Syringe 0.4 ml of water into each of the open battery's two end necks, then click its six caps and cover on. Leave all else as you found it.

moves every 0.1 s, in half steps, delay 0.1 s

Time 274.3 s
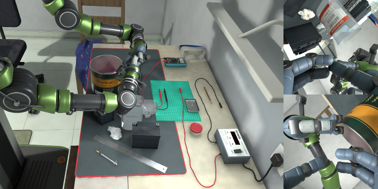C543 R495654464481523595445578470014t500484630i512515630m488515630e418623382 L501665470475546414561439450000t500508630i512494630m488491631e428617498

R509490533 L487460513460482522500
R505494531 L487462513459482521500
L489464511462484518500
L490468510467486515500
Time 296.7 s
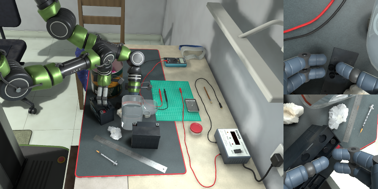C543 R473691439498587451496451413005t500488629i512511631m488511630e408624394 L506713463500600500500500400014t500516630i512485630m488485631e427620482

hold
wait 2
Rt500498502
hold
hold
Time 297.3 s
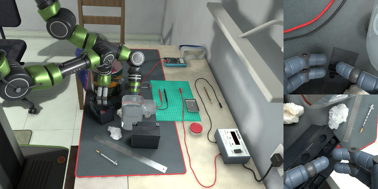C543 R473691439498587451496451413005t500488629i512511631m488511630e408624394 L506713463500600500500500400014t500516630i512485630m488485631e427620482

Rt500498501
hold
hold
hold
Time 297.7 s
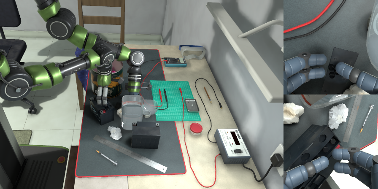C543 R473691439498587451496451413006t500488630i512511631m488511630e408624394 L506713463500600500500500400014t500516630i512485630m488485631e427620482

hold
Rt500498501
hold
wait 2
Rt500498501
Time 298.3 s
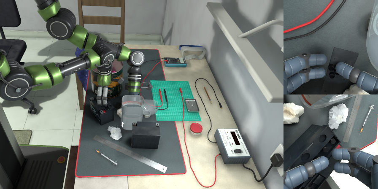C543 R473691439498587451496451413006t500488630i512511631m488511630e408624394 L506713463500600500500500400014t500516630i512485630m488485631e427620482

hold
hold
hold
hold
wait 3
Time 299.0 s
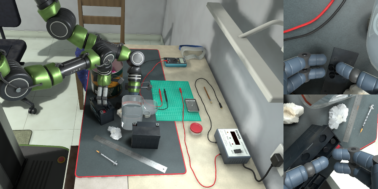C543 R473691439498587451496451413006t500488629i512511631m488511630e408624394 L506713463500600500500500400014t500516630i512485630m488485631e427620482

hold
hold
hold
hold
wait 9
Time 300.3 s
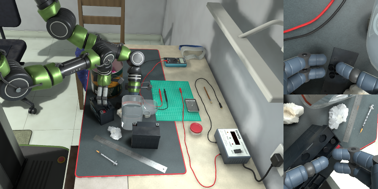C543 R473691439498587451496451413006t500488629i512511631m488511630e408624394 L506713463500600500500500400014t500516630i512485630m488485631e427620482

hold
hold
hold
hold
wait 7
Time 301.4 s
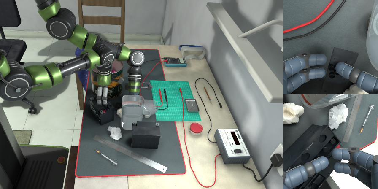C543 R473691439498587451496451413006t500488629i512511631m488511630e408624394 L506713463500600500500500400014t500516630i512485630m488485631e427620482

hold
hold
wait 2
Rt500499501
hold
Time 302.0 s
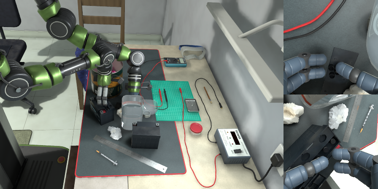C543 R473691439498587451496451413006t500488629i512511631m488511630e408624394 L506713463500600500500500400014t500516630i512485630m488485631e427620482

hold
hold
R500502500
R500504500
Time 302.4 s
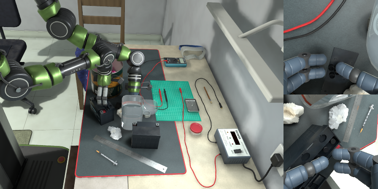C543 R473691439498587451496451413006t500488629i512511631m488511630e408624394 L506713463500600500500500400014t500516630i512485630m488485631e427620482

hold
hold
R500500500t500500499
hold
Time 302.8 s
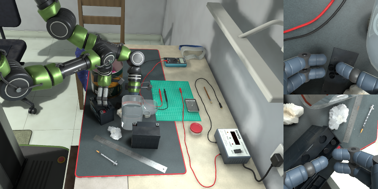C543 R473692438498587451496451413007t500487630i512511631m488511630e408624395 L506713463500600500500500400014t500516630i512485630m488485631e427620482

R499500499
Rt500501500
hold
hold
hold
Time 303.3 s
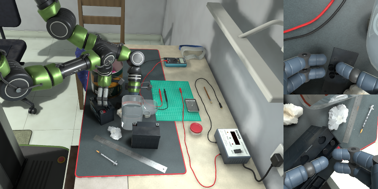C543 R473692438498587451496450413006t500488629i512511631m488511630e408624394 L506713463500600500500500400014t500516630i512485630m488485631e427620482

R497498506
R496498507
R496500510
R496502507
R497504506
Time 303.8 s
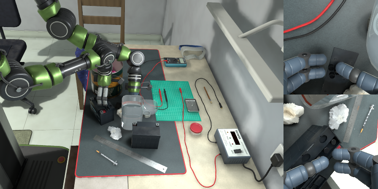C543 R473692439498587451496450413006t500488629i512511631m488511630e408624395 L506713463500600500500500400014t500516630i512485630m488485631e427620482

R497506503
R497506503
R497506503
R497506503
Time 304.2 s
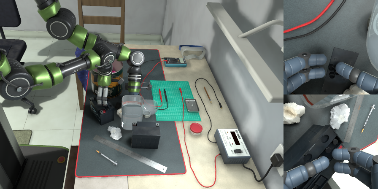C543 R473692439498587451496451413005t500489629i512511631m488511630e408623395 L506713463500600500500500400014t500516630i512485630m488485631e427620482

Rt500498501
hold
Rt500497502
R497502500t500496502
